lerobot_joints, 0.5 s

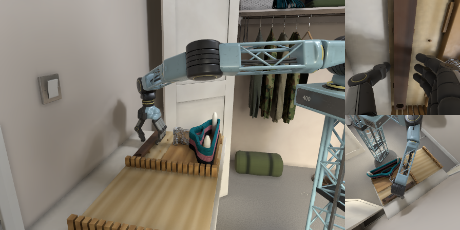R joints 7 89 -70 73 81 73 131, 668 -521 51, -3 2 -100, -87 49 3, 63, tips 0 -44 176, 30 42 178, 0 42 178, -30 42 178. Torso joints 637. Base. Camera 851 651 541, -24 -93 -30, -97 25 -1
{"j1.pos": 7.3, "j2.pos": 89.0, "j3.pos": -70.1, "j4.pos": 73.0, "j5.pos": 81.5, "j6.pos": 72.6, "j7.pos": 130.7, "grip.pos": 41, "thumb_x.pos": 0.0, "thumb_y.pos": -43.7, "thumb_z.pos": 176.0, "index_x.pos": 30.3, "index_y.pos": 42.0, "index_z.pos": 178.2, "middle_x.pos": 0.0, "middle_y.pos": 42.1, "middle_z.pos": 178.1, "ring_x.pos": -30.3, "ring_y.pos": 42.0, "ring_z.pos": 178.0, "t1.pos": 636.8, "forward.pos": 0.0, "left.pos": 0.0, "turn_left.pos": 0.0}

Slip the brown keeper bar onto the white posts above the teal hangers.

{"j1.pos": 7.5, "j2.pos": 89.3, "j3.pos": -69.9, "j4.pos": 72.5, "j5.pos": 81.3, "j6.pos": 72.5, "j7.pos": 130.8, "grip.pos": 27, "thumb_x.pos": 0.0, "thumb_y.pos": -32.4, "thumb_z.pos": 176.0, "index_x.pos": 30.3, "index_y.pos": 31.7, "index_z.pos": 178.3, "middle_x.pos": 0.0, "middle_y.pos": 32.0, "middle_z.pos": 178.2, "ring_x.pos": -30.3, "ring_y.pos": 31.9, "ring_z.pos": 178.1, "t1.pos": 635.3, "forward.pos": 0.0, "left.pos": 0.0, "turn_left.pos": 0.0}
